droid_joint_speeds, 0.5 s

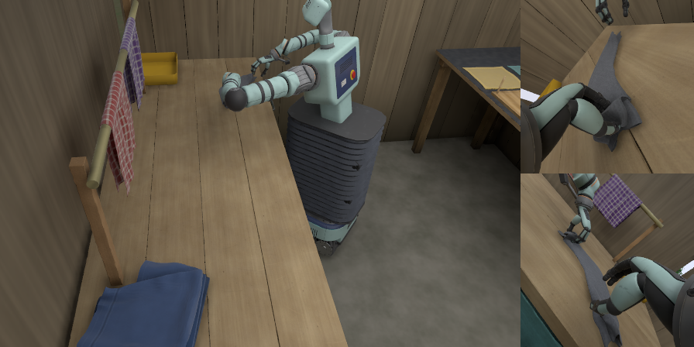R joints 66 63 -59 129 51 -40 49, 473 -34 863, 23 36 -91, 50 76 42, 40, tips 13 13 104, 18 66 105, 4 66 105. L joints 55 88 -54 128 83 -45 28, 462 223 815, 2 -3 -100, -71 71 -4, 18, tips 12 -23 105, 18 -53 106, 3 -53 105. Torso joints 150. Base. Camera -612 1652 1893, 40 -64 -66, -83 -55 4

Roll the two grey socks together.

[0.00, 0.00, 0.00, 0.00, 0.00, 0.00, 0.00, 0.50, 0.000, 0.000, 0.000, 0.000, 0.000, 0.000, 0.000, 0.000, 0.000, 0.02, -0.04, 0.00, -0.02, 0.00, -0.03, 0.02, 1.00, 0.000, -0.016, -0.001, 0.000, 0.016, -0.002, 0.000, 0.015, 0.000, 0.000, 0.000, 0.000, 0.000]
